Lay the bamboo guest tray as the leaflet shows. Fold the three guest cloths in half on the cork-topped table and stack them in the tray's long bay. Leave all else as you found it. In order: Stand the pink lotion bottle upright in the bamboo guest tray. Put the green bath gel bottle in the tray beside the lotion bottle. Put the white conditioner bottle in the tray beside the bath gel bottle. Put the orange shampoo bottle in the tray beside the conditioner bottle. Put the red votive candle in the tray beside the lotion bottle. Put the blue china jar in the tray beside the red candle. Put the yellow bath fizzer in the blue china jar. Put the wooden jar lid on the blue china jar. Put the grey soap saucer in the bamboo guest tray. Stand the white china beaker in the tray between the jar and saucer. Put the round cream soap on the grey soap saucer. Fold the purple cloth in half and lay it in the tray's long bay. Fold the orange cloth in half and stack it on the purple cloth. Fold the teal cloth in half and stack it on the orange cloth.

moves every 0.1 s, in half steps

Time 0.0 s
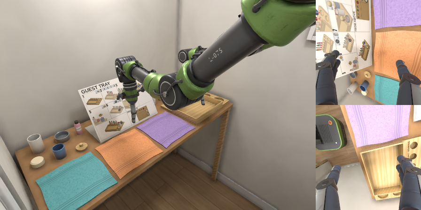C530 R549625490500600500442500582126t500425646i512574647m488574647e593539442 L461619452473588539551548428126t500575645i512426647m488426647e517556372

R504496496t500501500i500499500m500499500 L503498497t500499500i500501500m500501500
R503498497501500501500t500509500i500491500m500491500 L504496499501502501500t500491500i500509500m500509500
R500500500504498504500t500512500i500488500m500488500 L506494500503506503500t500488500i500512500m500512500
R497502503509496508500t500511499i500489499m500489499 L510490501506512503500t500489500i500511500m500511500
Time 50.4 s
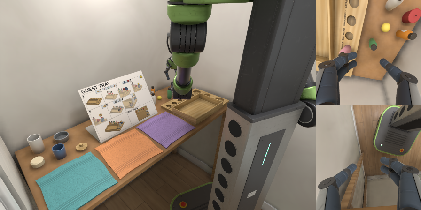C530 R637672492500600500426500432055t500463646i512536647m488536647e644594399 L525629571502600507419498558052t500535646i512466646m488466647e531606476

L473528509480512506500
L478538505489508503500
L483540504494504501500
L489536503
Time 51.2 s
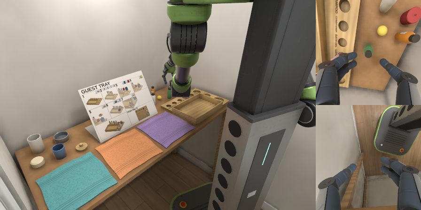C530 R637672492500600500426500433055t500463646i512536647m488536647e644594399 L520638573500600500422500562052t500535646i512466646m488466647e529604479

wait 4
L499498497
hold
hold
L498506496
L498514496
L497524498
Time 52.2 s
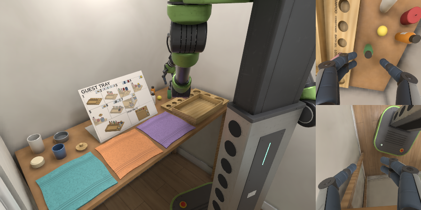C530 R637672492500600500426500432055t500463646i512536647m488536647e644594399 L520639572500600500422500562052t500535646i512466646m488466647e529605478

L497532498
L497538498
L499542497502500501500
L499542497
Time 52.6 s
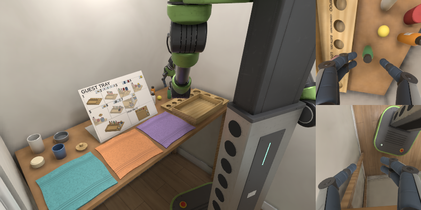C530 R637672492500600500426500432055t500463646i512536647m488536647e644594399 L520645572500600500421500562052t500535646i512466646m488466647e529605477

L501542498
L499540497
L499534497
L499528497
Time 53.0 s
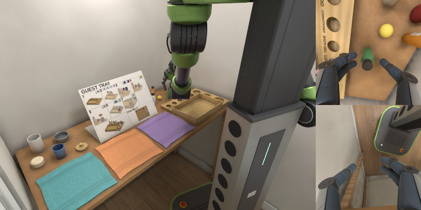C530 R637672492500600500426500433055t500463646i512536647m488536647e644594399 L520652573500600500421500562052t500535646i512466646m488466647e529606476

L499520497
L499512497
hold
hold
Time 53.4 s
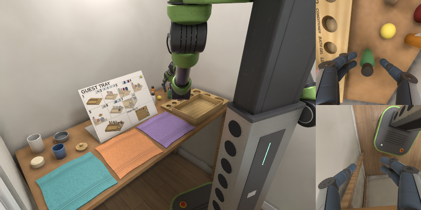C530 R637672492500600500426500432055t500463646i512536647m488536647e644594399 L520655572500600500421500562052t500535646i512466646m488466647e529606475

hold
Lt500495500i500504500m500504500
L501498498i500505500m500505500
Lt500495500m500505500
Lt500494500i500505500m500505500
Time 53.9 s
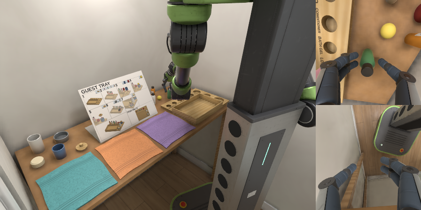C530 R637672492500600500426500432055t500463646i512536647m488536647e644594399 L520655572500600500421500562044t500531646i512470646m488470647e529606476

Lt500494500i500504500m500505500
Lt500494500i500504500m500505500
Lt500494500i500504500m500505500
Lt500494500i500504500m500505500
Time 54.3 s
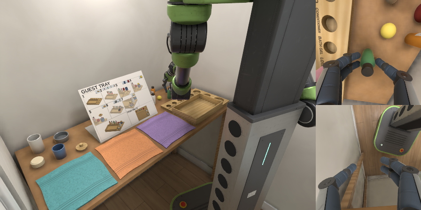C530 R637672492500600500426500432055t500463646i512536647m488536647e644594399 L520655572500600500421500562032t500524646i512474646m488475647e529606476

Lt500494500i500504500m500505500
Lt500494500i500504500m500505500
Lt500500499i500501501m500500499
Lt500495498i500502500m500504499
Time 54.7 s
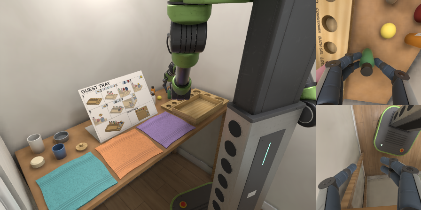C530 R637672492500600500426500432055t500463646i512536647m488536647e644594399 L520655572500600500421500562026t500521646i512477647m488477647e529606476

Lt500491496i500506498m500507498
Lt500488495i500508497m500509497
Lt500489496i500508497m500509497
hold
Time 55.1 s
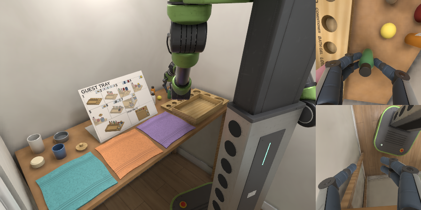C530 R637672492500600500426500432055t500463646i512536647m488536647e644594399 L520655572500600500421500562023t500518645i512477646m488478646e529606475

hold
L499488497
L499476497
L498464499
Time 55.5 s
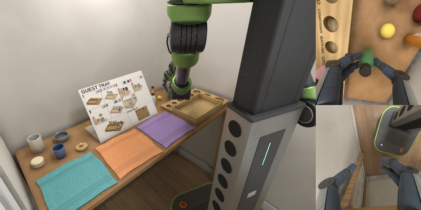C530 R637672492500600500426500433055t500463646i512536647m488536647e644594399 L520653572500600500421500562023t500518645i512477646m488478646e529606475

L501454498
L507448493
L515446483498502499500
L525456471498504499500
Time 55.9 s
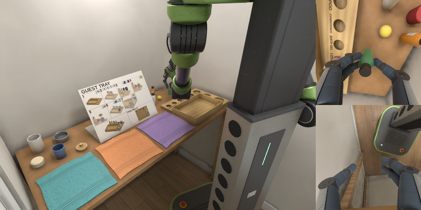C530 R637672492500600500426500432055t500463646i512536647m488536647e644594399 L521645571500600500422500562023t500518645i512477646m488478646e529606476

L537470459498506499500
L545484453498508499500
L549492450498508499500
L549496448497508498500
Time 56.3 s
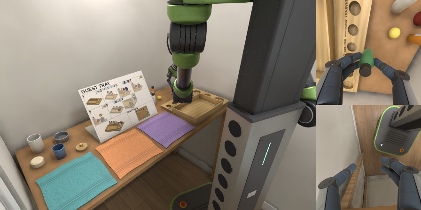C530 R637672492500600500426500433055t500463646i512536647m488536647e644594399 L528642564500600499424501565023t500518645i512477646m488478646e531609471

L549498448497508498500
L544502452498508499500
L541508457497506501500t500491497i500509497m500510497
L529518468497504501500
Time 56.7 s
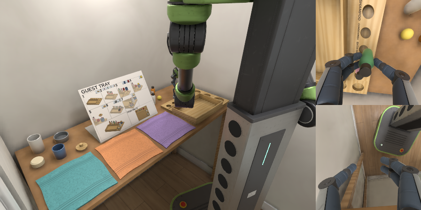C530 R637672492500600500426500432055t500463646i512536647m488536647e644594399 L535643557501600498427502568023t500518645i512478646m488478646e533612465

L521524478498504499500
L510526487
L504522493
L500516496
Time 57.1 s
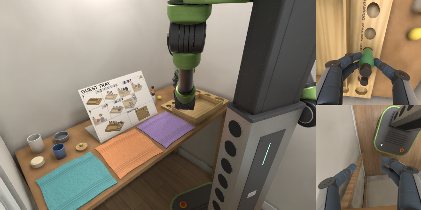C530 R637672492500600500426500432055t500463646i512536647m488536647e644594399 L537647555501600497428503569023t500518645i512478646m488478646e534614462

hold
hold
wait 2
L501500498
L501504498
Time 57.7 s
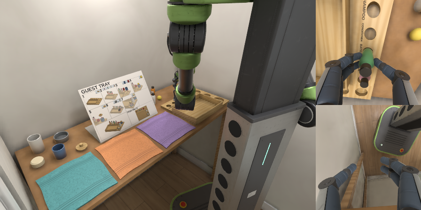C530 R637672492500600500426500432055t500463646i512536647m488536647e644594399 L537648555501600497428503569023t500518645i512478646m488478646e534614462

L501506498
L498508499
L498510499
L498510499
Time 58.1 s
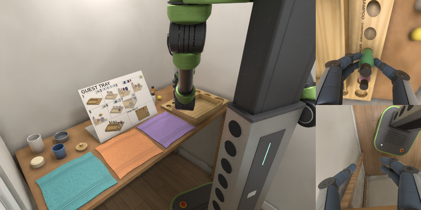C530 R637672492500600500426500432055t500463646i512536647m488536647e644594399 L537650555501600497428503570023t500518645i512478646m488478646e534614462

L501510498
L501510498
L501510498
L499510497
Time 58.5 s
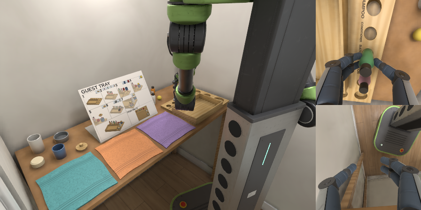C530 R637672492500600500426500432055t500463646i512536647m488536647e644594399 L537652555501600497428503569023t500518645i512478646m488478646e533614461

L499508497
L499508497
L499510497
L499510497
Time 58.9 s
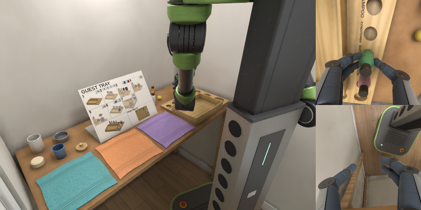C530 R637672492500600500426500432055t500463646i512536647m488536647e644594399 L537654555501600497428503569023t500518645i512478646m488478646e533614461

L499508497
Lt500492498
hold
hold
L500498500
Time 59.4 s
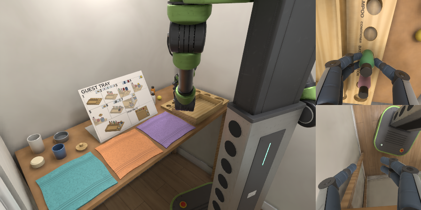C530 R637672492500600500426500432055t500463646i512536647m488536647e644594399 L537654555501600498428502569023t500519645i512478646m488479646e533614461

hold
hold
L499500497
L499500497
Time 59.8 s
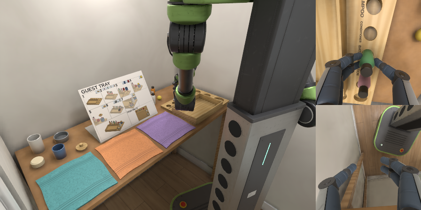C530 R637672492500600500426500432055t500463646i512536647m488536647e644594399 L537654555501600497428503569023t500519645i512478646m488479646e533614461

hold
Lt500495499i500504499m500504499
Lt500499500i500501500m500501500
Lt500501500i500498500m500498500
Lt500503500i500497500m500497500
Lt500504500i500496500m500496500
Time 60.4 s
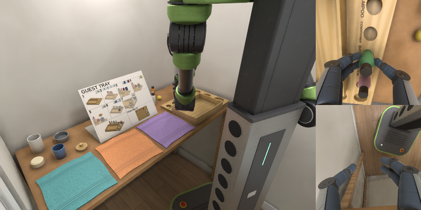C530 R637672492500600500426500432055t500463646i512536647m488536647e644594399 L537654555501600497428503569028t500521646i512476646m488477646e533614461

Lt500510500i500492500m500492500
Lt500513500i500489500m500490500
Li500493500
hold
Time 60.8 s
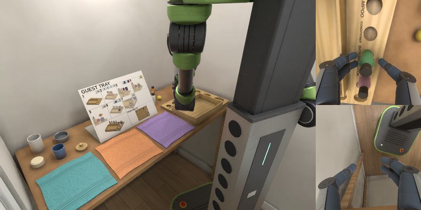C530 R637672492500600500426500432055t500463646i512536647m488536647e644594399 L537654555501600497428503569049t500533646i512467646m488468646e533614461

hold
hold
hold
L501488498
L499478497
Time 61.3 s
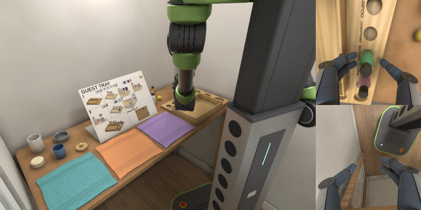C530 R637672492500600500426500432055t500463646i512536647m488536647e644594399 L537653555501600497428503569052t500535646i512466646m488466646e533614461

L501464498
L498456499
L500444500
L498436499
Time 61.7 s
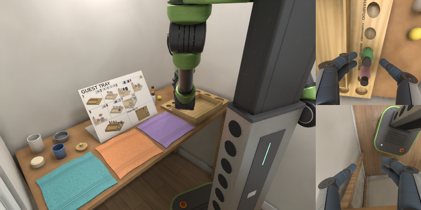C530 R637672492500600500426500432055t500463646i512536647m488536647e644594399 L537646555501600498428503569052t500535646i512466646m488466646e534614462

L494428499500496500500
L484428495500492500500
L464440494500480500500
L443460493500470500500
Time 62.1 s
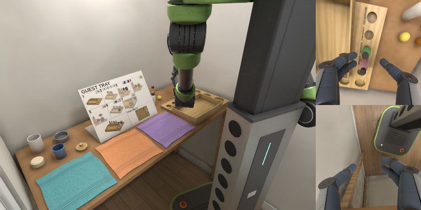C530 R637672492500600500426500432055t500463646i512536647m488536647e644594399 L534635554501600498424502565052t500535646i512466646m488466646e534612465

L430478492501462503500
L423490492501458503500
L421494491501458503500
L420496493502458501500
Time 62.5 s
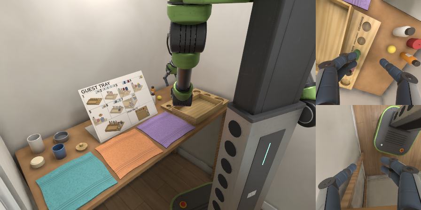C530 R637672492500600500426500432055t500463646i512536647m488536647e644594399 L522633553501600498411502546052t500535646i512466646m488466646e530611467

L421494491502458501500
L421494491502456501500
L421496491501456503500
L421496491501458503500
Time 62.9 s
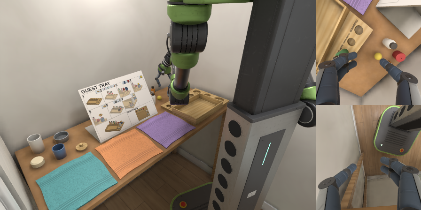C530 R637672492500600500426500432055t500463646i512536647m488536647e644594399 L509633552501600499403501522052t500535646i512466646m488466646e526611469

L423496492501458503500
L425496492502460501500
L433504491502466501500
L441516492500474500500
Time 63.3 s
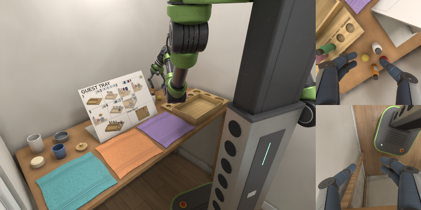C530 R637672492500600500426500432055t500463646i512536647m488536647e644594399 L497633552500600500400500501052t500535646i512466646m488466646e522609471

L453524492500482500500
L466528493
L478528494
L484524495
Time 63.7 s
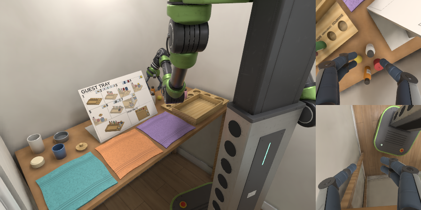C530 R637672492500600500426500432055t500463646i512536647m488536647e644594399 L491638551500600500400500495052t500535646i512466646m488466646e520609471

hold
L495508497
L499502497
hold
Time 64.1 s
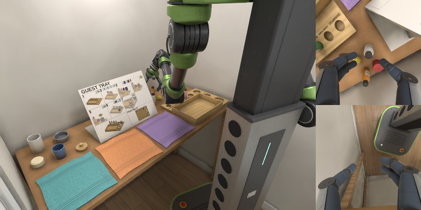C530 R637672492500600500426500432055t500463646i512536647m488536647e644594399 L490639551500600500400500495052t500535646i512466646m488466646e519610470

hold
L499506497
L497514498499498502500
L495522497
L493528496
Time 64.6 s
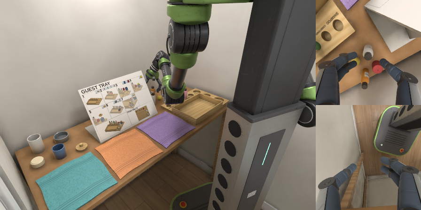C530 R637672492500600500426500432055t500463646i512536647m488536647e644594399 L490642551500600500400500494052t500535646i512466646m488466646e519610470

L495534497
L498540496
L499540497
L499540497
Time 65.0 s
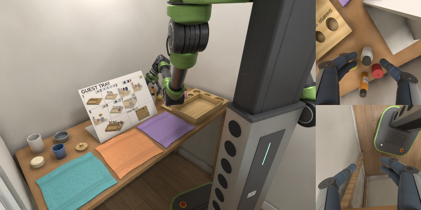C530 R637672492500600500426500432055t500463646i512536647m488536647e644594399 L489648550500600499400500494052t500535646i512466646m488466646e519611468

L499536497
L501532498
L501526498
L501520498
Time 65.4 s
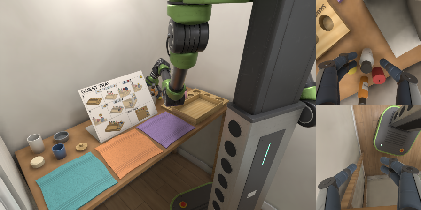C530 R637672492500600500426500432055t500463646i512536647m488536647e644594399 L489654550500600499400500494052t500535646i512466646m488466646e519611467

hold
hold
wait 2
Lt500495500i500504500m500505500
hold
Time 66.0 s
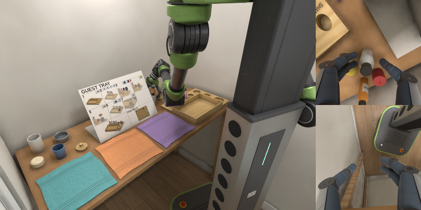C530 R637672492500600500426500432055t500463646i512536647m488536647e644594399 L489655550500600500400500494048t500533646i512468646m488468646e519611467

Lt500495500i500504500m500505500
Lt500495500i500504500m500505500
Lt500495500i500504500m500505500
Lt500495500i500504500m500505500
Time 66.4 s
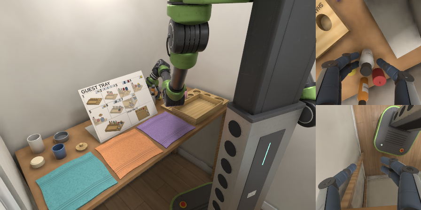C530 R637672492500600500426500432055t500463646i512536647m488536647e644594399 L489655550500600500400500494037t500527646i512472646m488474646e519611467

Lt500495500i500504500m500505500
Lt500495500i500504500m500505500
Lt500495500i500504500m500505500
Lt500495500i500504500m500505500
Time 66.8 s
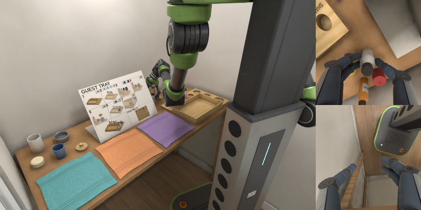C530 R637672492500600500426500432055t500463646i512536647m488536647e644594399 L489655550500600500400500494027t500522646i512477646m488478647e519611467

Lt500499500i500504501m500499500
Li500504501m500499500
Lt500495498i500501499m500504499
Lt500490497i500504498m500507498
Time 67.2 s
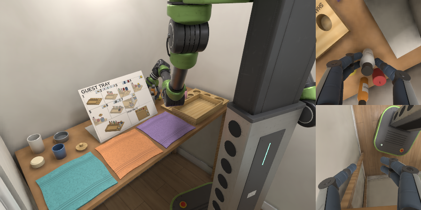C530 R637672492500600500426500432055t500463646i512536647m488536647e644594399 L489655550500600500400500494025t500521645i512478647m488479647e519611467

Lt500492497i500503498
Lt500493498i500505498
Lt500493498i500506498m500507498
hold
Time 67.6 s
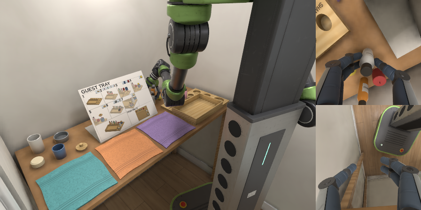C530 R637672492500600500426500432055t500463646i512536647m488536647e644594399 L489655550500600500400500494024t500519645i512478646m488479647e519611467

hold
L501490498
L501478498
L501466498
L503458499
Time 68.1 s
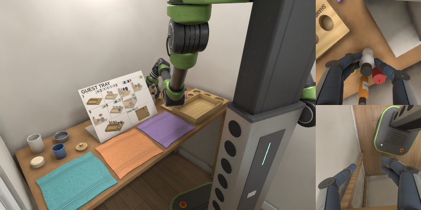C530 R637672492500600500426500432055t500463646i512536647m488536647e644594399 L489652550500600500400500494024t500520645i512478646m488479647e519611467

L506450499502502501500
L513446498500506500500
L526452495500516500500
L543462491500526500500t500492497i500507498m500508498
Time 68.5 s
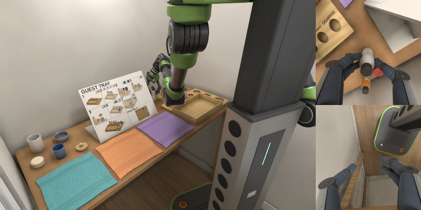C530 R637672492500600500426500432055t500463646i512536647m488536647e644594399 L490645551499600500400499496024t500520645i512478646m488479647e520611468

L557476488501534498500t500491497m500509498
L564486488501540498500t500490497i500508498
L567492487499542497500m500509497
L567494487498542499500
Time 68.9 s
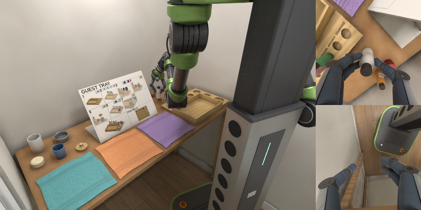C530 R637672492500600500426500433055t500463646i512536647m488536647e644594399 L500641549500600500402500518023t500519645i512478646m488479647e523613464

L567494487501542498500
L566496484501542498500
L566496484501542498500
L568498485499542497500
